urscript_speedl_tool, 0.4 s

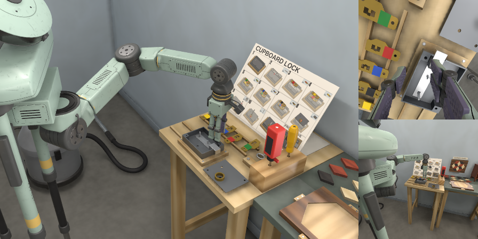R 145 849 1120, 0 100 0, -58 0 -82, 43. Base. Camera 932, 0 58 82, 100 0 0

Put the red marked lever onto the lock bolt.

speedl(in_tool([0.051, -0.125, 0.020, -0.01, 0.01, -1.68]), a=5)
rq_move(164)
set_base([0.000, 0.000, 0.000])
